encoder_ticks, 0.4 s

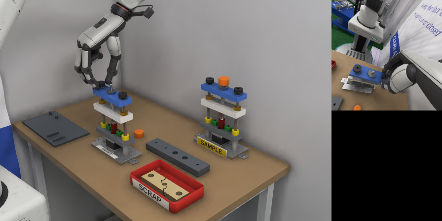R joints -11 37 73 -27 128 165, 560 152 219, 0 0 -100, -93 36 0, 22, tips 22 46 176, 34 91 178, 8 88 177, -14 61 80, -31 59 72. Torso joints 531. Base. Camera -166 -754 651, 67 61 -42, 66 -75 -1
1923,2466,2877,1746,3506,3928,22,22,46,176,34,91,178,8,88,177,-14,61,80,-31,59,72,531,0,0,2048

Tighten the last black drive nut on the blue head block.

1859,2494,2831,1514,3633,3602,26,22,43,176,33,91,178,9,91,177,-14,60,86,-30,56,80,531,0,0,2048
